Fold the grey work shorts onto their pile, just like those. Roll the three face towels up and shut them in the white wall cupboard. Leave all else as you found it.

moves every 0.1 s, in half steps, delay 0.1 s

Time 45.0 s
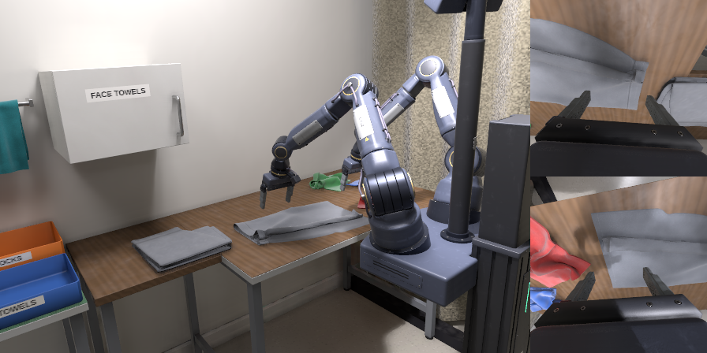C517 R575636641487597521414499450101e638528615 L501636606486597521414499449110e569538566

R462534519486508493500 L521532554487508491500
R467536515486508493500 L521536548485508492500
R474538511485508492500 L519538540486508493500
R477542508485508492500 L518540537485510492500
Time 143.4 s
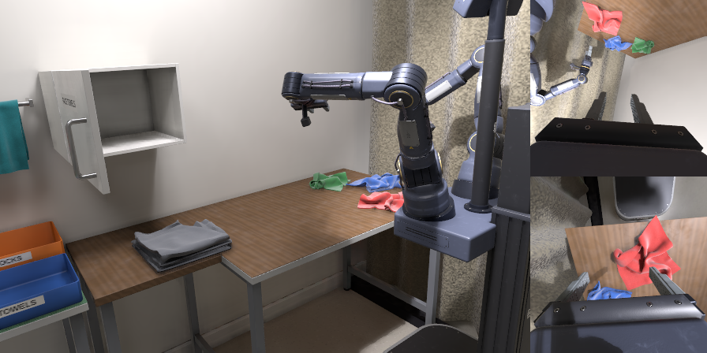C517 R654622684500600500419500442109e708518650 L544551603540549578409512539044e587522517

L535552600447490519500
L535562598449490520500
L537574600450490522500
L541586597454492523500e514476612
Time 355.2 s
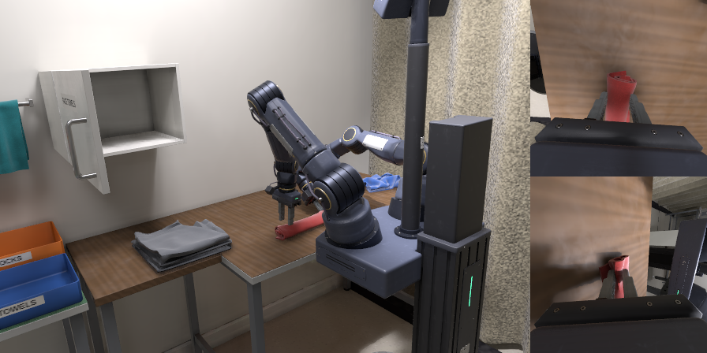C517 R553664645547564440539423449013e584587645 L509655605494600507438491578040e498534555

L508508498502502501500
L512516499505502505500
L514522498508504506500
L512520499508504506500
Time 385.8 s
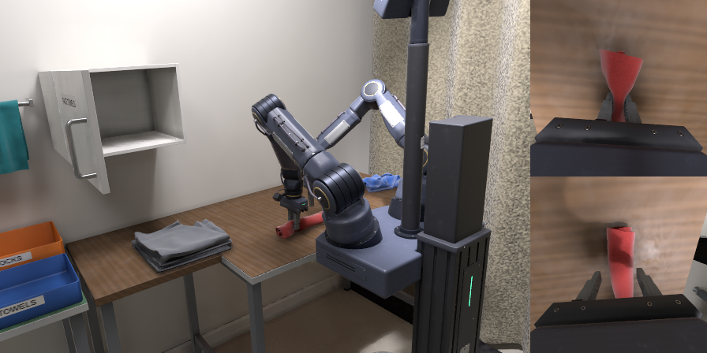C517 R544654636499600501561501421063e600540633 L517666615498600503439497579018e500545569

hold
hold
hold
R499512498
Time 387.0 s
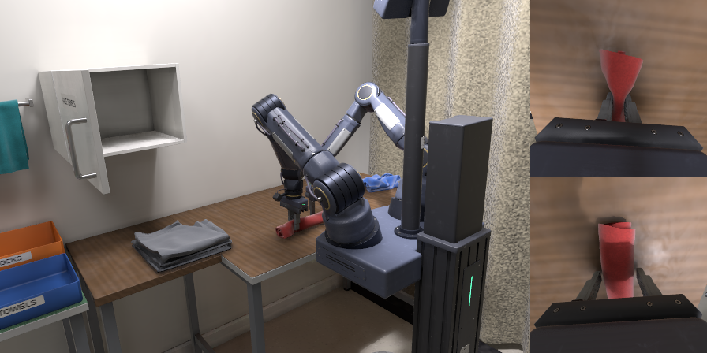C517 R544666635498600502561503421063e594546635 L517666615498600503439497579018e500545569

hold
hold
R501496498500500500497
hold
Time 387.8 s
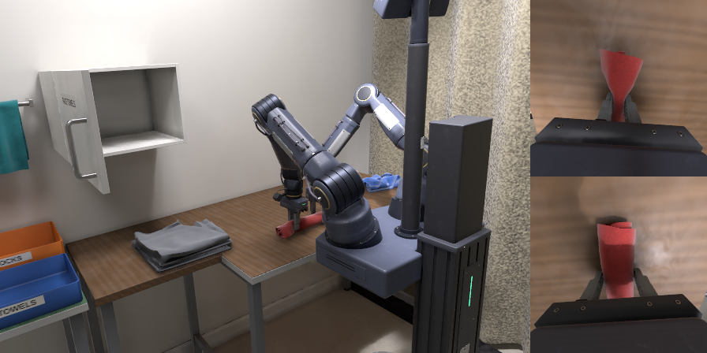C517 R544666635498600502561503421051e594546635 L517666615498600503439497579018e500545569

R500498500500500500497
hold
R501498498502500499497
R501498498
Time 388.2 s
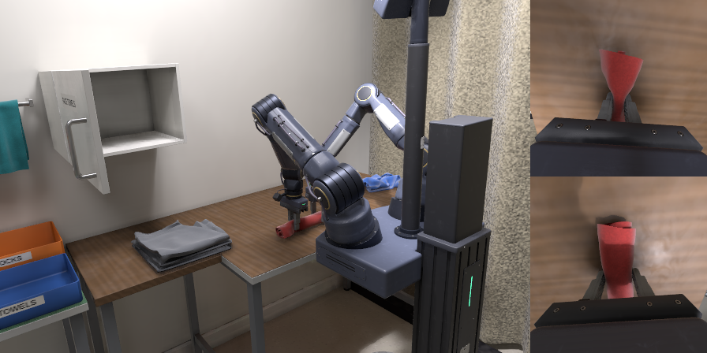C517 R544666635498600502561503421045e594546634 L517666615498600503439497579018e500545569

R501498498500500500497
hold
R500500500500500500497
hold
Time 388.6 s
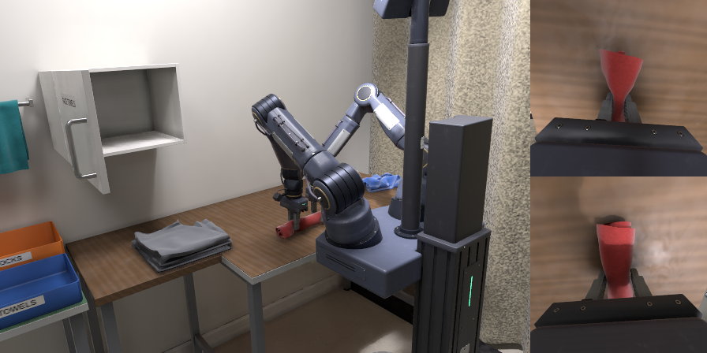C517 R544666635498600502561503421039e594546634 L517666615498600503439497579018e500545569

R501500498500500500497
R501498498
R501498498501500502497
hold
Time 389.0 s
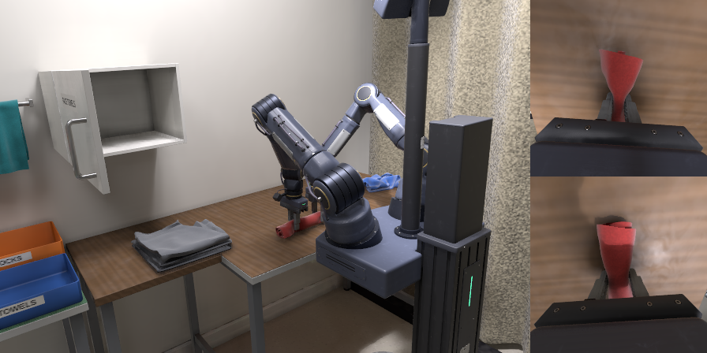C517 R544666635498600502561503421034e594546634 L517666615498600503439497579018e500545569

R502498499500500500497
R500498500
R500500500500502500497
hold
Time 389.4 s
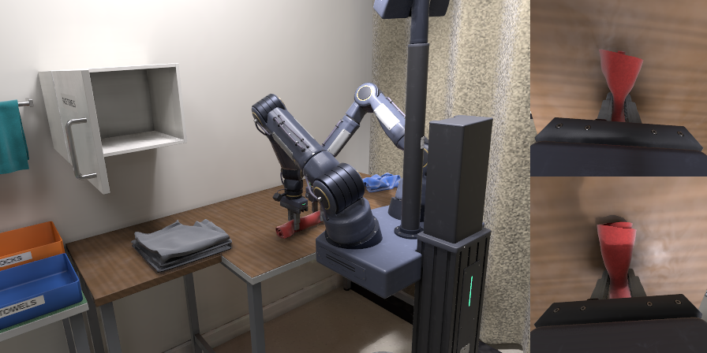C517 R544666635498600502561503421028e594546635 L517666615498600503439497579018e500545569

R501498498500500500497
R501498498
R502498499500500500497
hold
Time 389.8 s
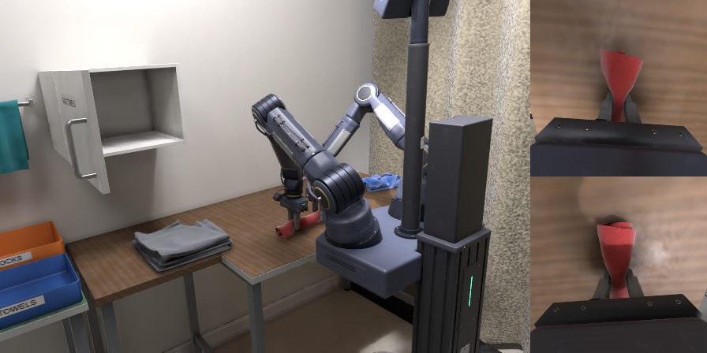C517 R544666635498600502561503421024e594546635 L517666615498600503439497579018e500545569

R500500500500500500497
hold
R501500498502500499497
hold
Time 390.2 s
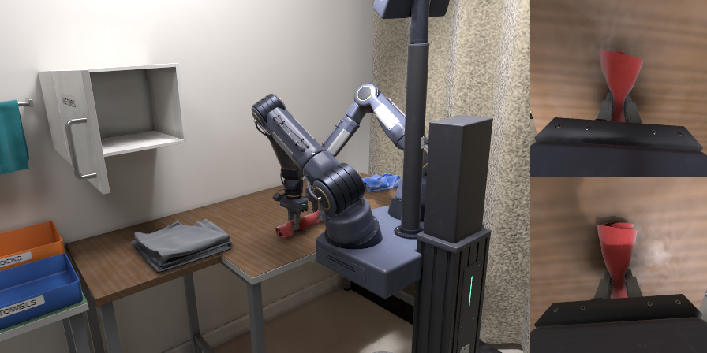C517 R544666635498600502561503421022e594546635 L517666615498600503439497579019e500545569

hold
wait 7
R500486500 L500486500
R500472500501500502500 L500472500502502501500
R500464500 L498464501502502501497
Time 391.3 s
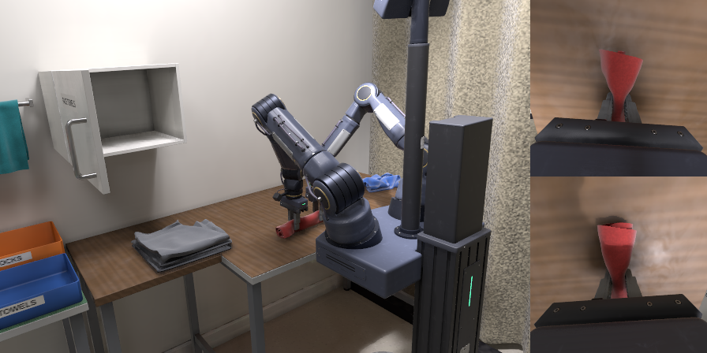C517 R544664636498600503561503421021e595544634 L517664615498600503439497579018e500543567

R500464500502500501500 L498464501
R500464500 L498464501501500502500
R500466500502502501500 L500466500502502501500
R501464502 L500466500502502501500
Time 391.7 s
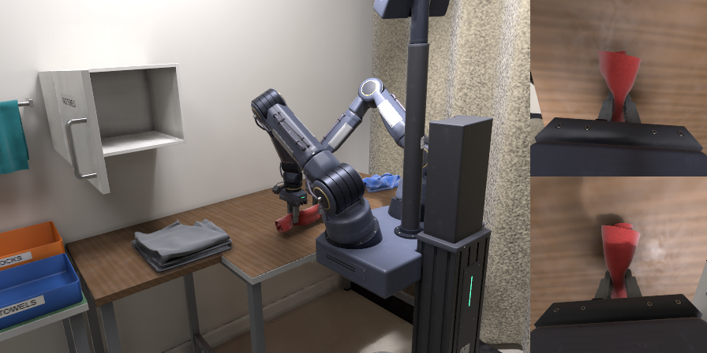C517 R544657636497600504561505421021e599540632 L517657615497600504440495580017e500539563

R500464500 L498466501
R500466500502500501500 L498464501501500502500
R500468500 L498466501
R500478500 L500478500502500501500
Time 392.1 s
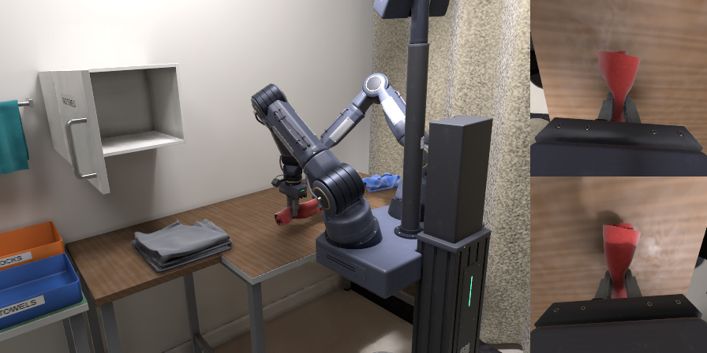C517 R543650636496600505560507420021e602536630 L516650616496600505440494580017e500536559

hold
hold
hold
hold
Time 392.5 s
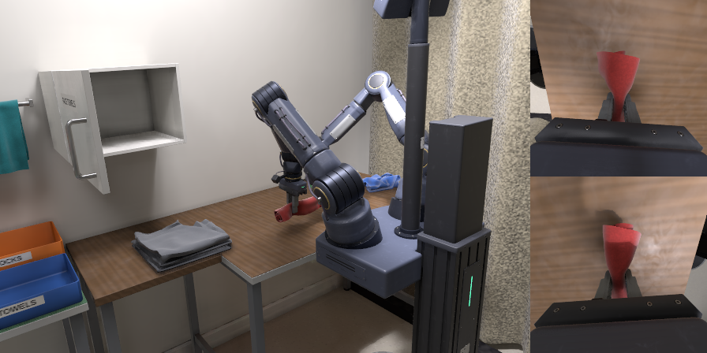C517 R543648636496600505560507420021e602535630 L516648616496600506440493580017e501535559

hold
R499468502502502501500 L495468505502502501500
R494438508505504503500 L491438511503504503500
R490420509507504504500 L487422514505506505500
R490426509505504505500 L487426512505506505500
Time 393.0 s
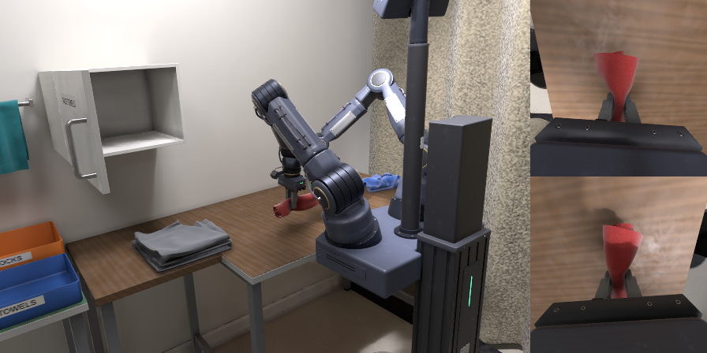C517 R542640638494600507558509419021e606531626 L515640618495600508442491581017e501531554

R488428509505506503500 L485426514505506505500
R486428510505506503500 L485428514505504503500
R486428508507504502500 L483430513505504503500e496488470
R486430508507504504500 L482430511505506503500
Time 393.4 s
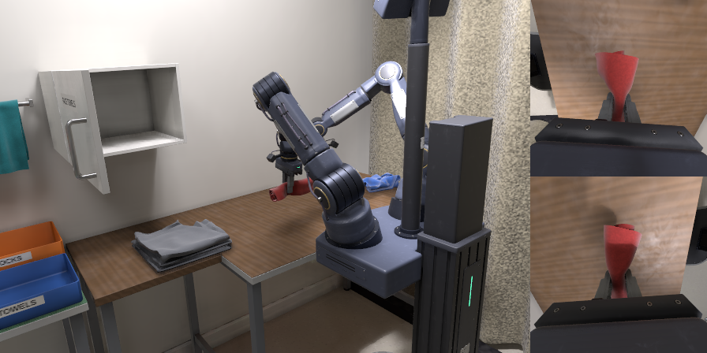C517 R540625640492599511555514418022e611526622 L511625621493599512445486582017e502527547

R485432506505506505500 L480430512505506505500
R485430506505506505500 L481432513505504505500
R485434506505506503500 L481434513505504505500
R485436506507504502500 L481434513507506504500
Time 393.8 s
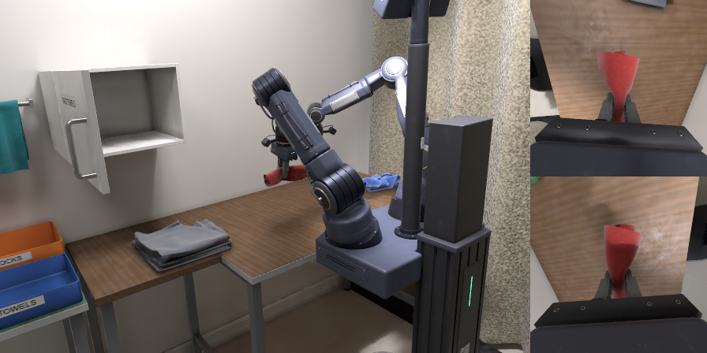C517 R536611641490598516552519416022e613523618 L507611623490598515448482584017e502524542

R482434509514506507500 L479434514514506507500
R482434509523508510500 L477436515522506511500
R479434508528508513500e510484475 L475436515526508514500
R477438508528506513500 L473436516529508515500
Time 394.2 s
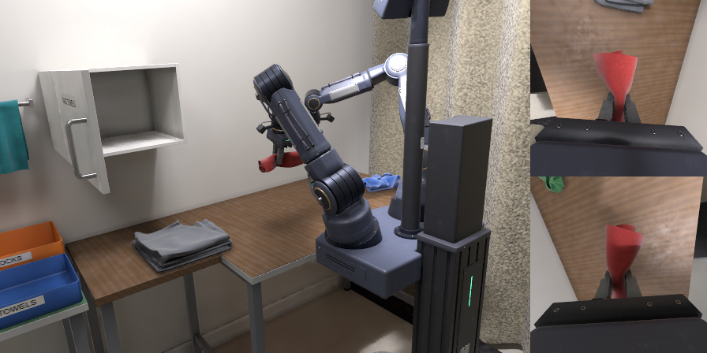C517 R532598643486595527546531417022e615519613 L503598627486595527454470583017e504521534

R475438509528506513500 L471436516529508515500
R475438507528508513500 L471438514528508513500
R472436503529508515500 L468438513528508513500
R472438503529508515500 L466438513528508513500
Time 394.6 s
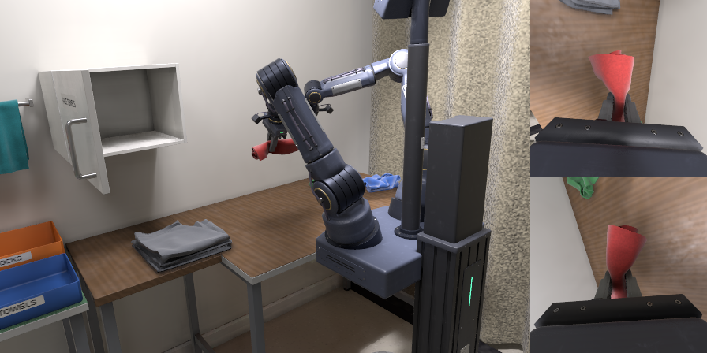C517 R527585645479586546538551423022e615517608 L496585630479586546462449577017e506518525

R470438504529508515500 L466438513529508515500
R469440502528508513500 L466438511529508515500
R469440500528508513500 L465438509529508515500
R471444500526508512500 L467444509528508511500
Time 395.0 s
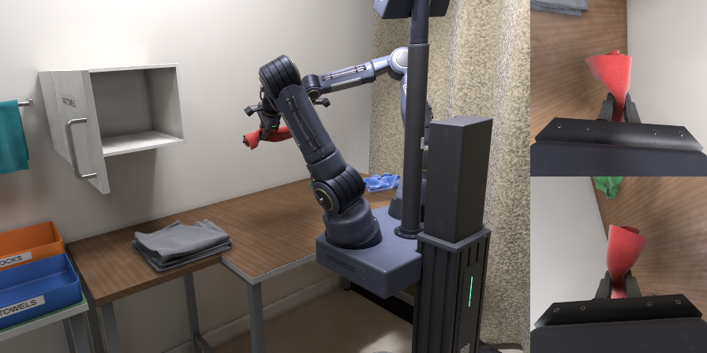C517 R520573646474572564528569433021e612515603 L489573633474573564472431567017e508516517

R484466500519504507500 L481466505519504507500
R494486500509502504497 L492484502
hold
hold
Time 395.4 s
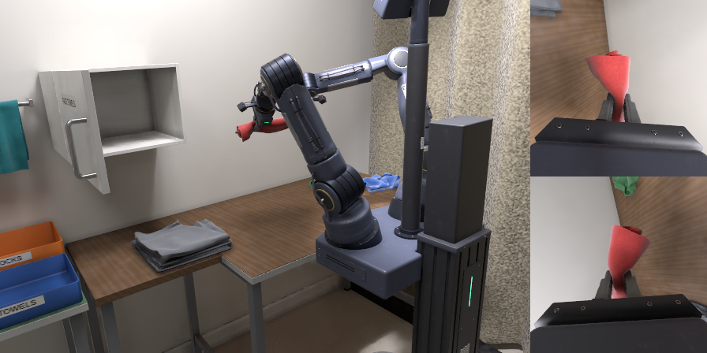C517 R517567646473564572523577440021e610515602 L485567634473564572477423560017e509516515

hold
R504498499500500500497
hold
hold
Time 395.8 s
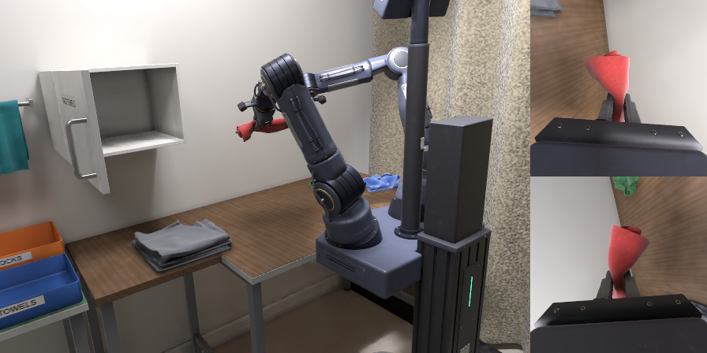C517 R517567646473564572522577440018e610515602 L485567634473564572477423560017e509516515

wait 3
R504498499 L502500499
hold
hold
L502498499
hold
L502496499
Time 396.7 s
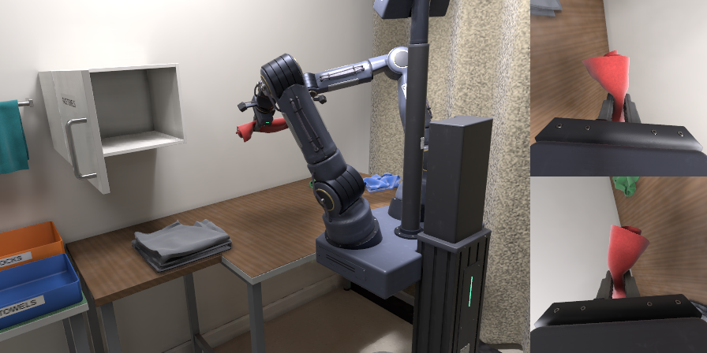C517 R517567646473564572522577440018e610515602 L485567634473564572477424560017e509516515

R504488499e501490504 L502486499e496490501
R504472499e501474504 L501472498e496474501
R504456499e501460502 L501456498e498460501
R502448499e500454500 L501448498e500454500
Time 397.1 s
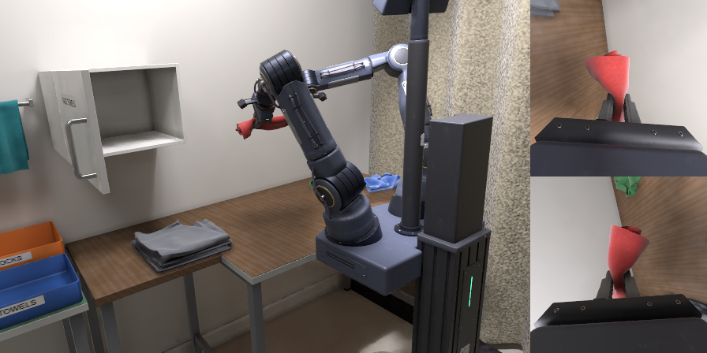C517 R517562646473564572522577440018e611510602 L485562634473564572477423560017e508511515

R502450499e500456500 L501450498e501456502
R502458499e498458501 L501458498e499458502
R503474497e498468501 L502472499e499468502
hold
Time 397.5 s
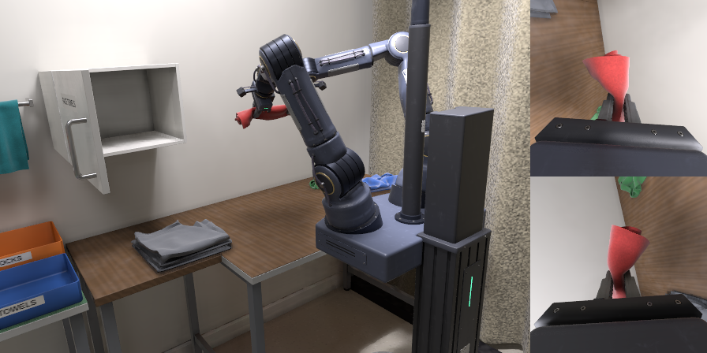C517 R517553646473564572522577440018e610502602 L485553634473564572477423560017e508503515

hold
R502498499
hold
hold
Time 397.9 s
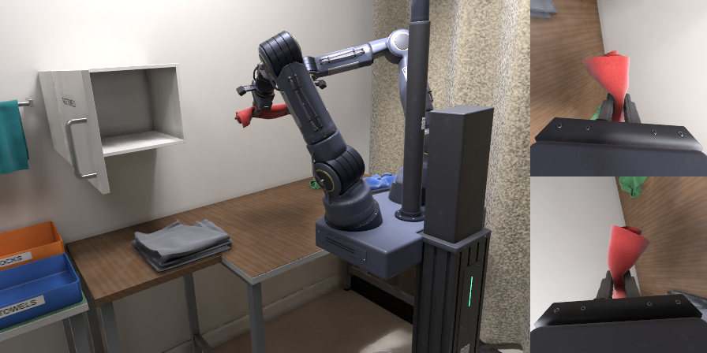C517 R517553646473564572522577440018e610502602 L485554634473564572477424560017e508503515

L501498498
B501504501
B502514506
B505530512
R494498493499500498500 B507544517
